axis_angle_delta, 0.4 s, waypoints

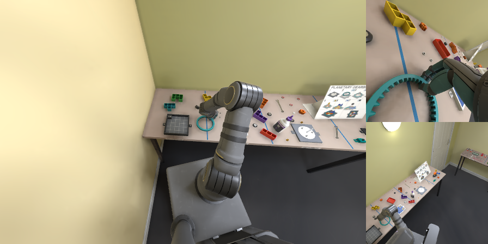R 465 -173 12, 1 0 -100, 34 -94 0, 6, tips 12 28 104, 21 46 105, 5 47 105. Base. Camera 9 142 716, 55 -13 -82, -23 -97 0

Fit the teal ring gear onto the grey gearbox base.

position: 0.1 0.0 1.4; rotation: 0.06 0.02 1.00 0.5; gripper: 0.0; thumb: 0.3 2.3 -1.0; index: -0.4 -1.2 -0.5; middle: -0.1 -0.9 -0.4
